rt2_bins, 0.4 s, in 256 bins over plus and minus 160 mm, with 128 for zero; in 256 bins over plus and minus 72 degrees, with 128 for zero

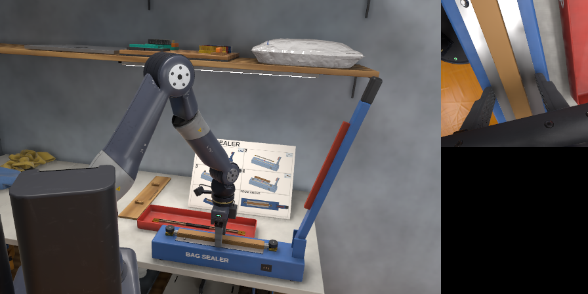R 194 -369 88, 0 1 -100, 88 -47 -1, 59. Base. Camera -655 -75 685, 90 -30 -32, -30 -95 5

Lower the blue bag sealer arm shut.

0 128 127 136 127 128 128 117 128 128 128
